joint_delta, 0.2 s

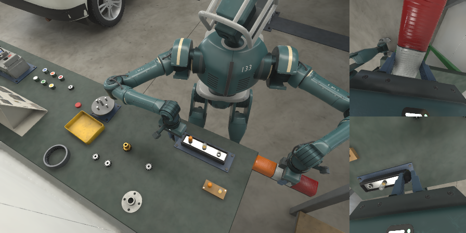R joints 81 56 -74 128 -90 99 -89, 354 -201 136, 1 1 -100, -35 -94 -1, 19. L joints 88 57 -85 106 -89 94 -59, 444 262 125, -2 -1 -100, 95 -31 -1, 58. Torso joints 405. Base. Camera 767 -64 975, -52 -16 -84, -19 98 -6

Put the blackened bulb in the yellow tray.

R485597515501505492453494 L501500500500500501500490 B500500500
